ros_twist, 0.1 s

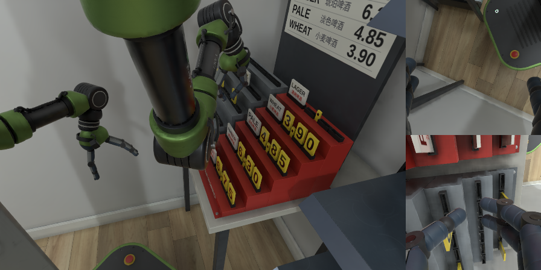R 538 -89 180, -3 8 -100, -75 66 8, 16, tips 0 -17 145, 12 16 146, -12 16 146. L 241 165 -28, 14 -44 -89, -83 43 -34, 126, tips 0 75 145, 12 -74 147, -12 -74 147. Base. Camera -70 -391 549, 65 43 -62, 55 -83 1

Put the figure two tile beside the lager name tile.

right_twist: {linear: {x: -0.052, y: 0.183, z: -0.131}, angular: {x: 0.03, y: -0.02, z: 0.00}}
right_gripper: {position: 0.016}
right_thumb: {thumb_x: 0.000, thumb_y: 0.000, thumb_z: 0.000}
right_index: {index_x: 0.000, index_y: 0.000, index_z: 0.000}
right_middle: {middle_x: 0.000, middle_y: 0.000, middle_z: 0.000}
left_twist: {linear: {x: 0.000, y: 0.000, z: 0.000}, angular: {x: 0.00, y: 0.00, z: 0.00}}
left_gripper: {position: 0.126}
left_thumb: {thumb_x: 0.000, thumb_y: 0.000, thumb_z: 0.000}
left_index: {index_x: 0.000, index_y: 0.000, index_z: 0.000}
left_middle: {middle_x: 0.000, middle_y: 0.000, middle_z: 0.000}
cmd_vel: {linear: {x: 0.000, y: 0.000}, angular: {z: 0.00}}
